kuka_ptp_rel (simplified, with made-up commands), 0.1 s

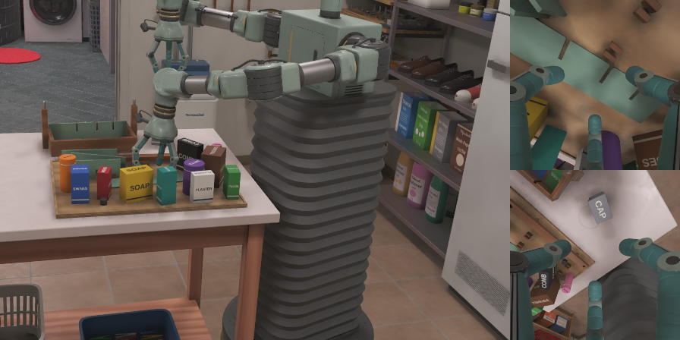R joints 93 57 -69 118 -132 140 9, 409 -290 1138, 0 0 -100, -100 -1 0, 61, tips 0 -38 146, 34 19 147, -34 19 147. L joints 86 4 -101 70 -122 87 -89, 577 -33 931, 12 -3 -99, -65 -75 -5, 76, tips 0 46 146, 40 -23 147, -39 -23 146. Torso joints 433. Base. Camera 1405 1550 1648, -55 -75 -37, -82 57 8

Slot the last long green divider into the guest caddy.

L: PTP_REL {A1 -0.43, A2 -0.12, A3 -0.11, A4 -0.37, A5 -0.14, A6 -0.37, A7 -0.01}
L: GRIP(66.3)
L: SET_thumb({thumb_x 0.0, thumb_y -2.4, thumb_z -1.5})
L: SET_index({index_x -2.2, index_y 1.6, index_z -1.5})
L: SET_middle({middle_x 2.2, middle_y 1.7, middle_z -1.5})
